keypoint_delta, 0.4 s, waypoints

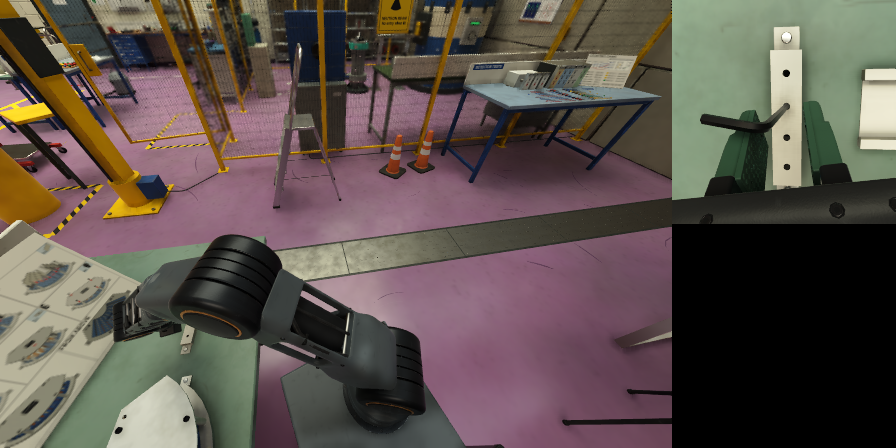R -419 611 266, -14 88 44, 95 -1 32, 30. Base. Camera 675, 0 71 71, 100 0 0

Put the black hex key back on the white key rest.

R481503491559496529505497497 B500500500
